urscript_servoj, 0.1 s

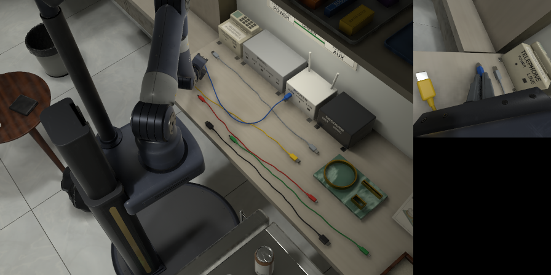R joints -45 67 110 1 -57 -60, 416 351 26, 62 59 -51, 67 -6 74, 5. Torso joints 536. Camera -165 -816 1418, 24 51 -83, 84 -54 -9
servoj([-0.7855, 1.1763, 1.9285, 0.0209, -0.9966, -1.0431])
rq_move(243)
set_torso([0.536])

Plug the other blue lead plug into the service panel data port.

servoj([-0.7911, 1.1820, 1.9285, 0.0332, -1.0089, -1.0562])
rq_move(255)
